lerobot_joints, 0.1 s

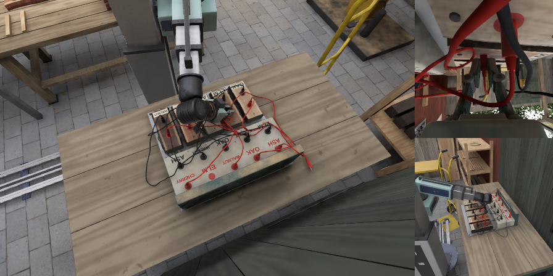R joints 94 77 62 62 37 -104 -124, 145 -487 898, 61 36 -70, -50 86 0, 12. Torso joints 696. Base. Camera 14 -905 1606, 5 41 -91, 99 -13 -1
{"j1.pos": 94.5, "j2.pos": 77.4, "j3.pos": 62.4, "j4.pos": 62.5, "j5.pos": 36.9, "j6.pos": -104.0, "j7.pos": -124.3, "grip.pos": 12, "t1.pos": 696.0, "forward.pos": 0.0, "left.pos": 0.0, "turn_left.pos": 0.0}

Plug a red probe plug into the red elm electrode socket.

{"j1.pos": 94.4, "j2.pos": 77.5, "j3.pos": 61.9, "j4.pos": 61.9, "j5.pos": 36.6, "j6.pos": -103.8, "j7.pos": -124.2, "grip.pos": 31, "t1.pos": 696.2, "forward.pos": 0.1, "left.pos": 0.0, "turn_left.pos": 0.0}
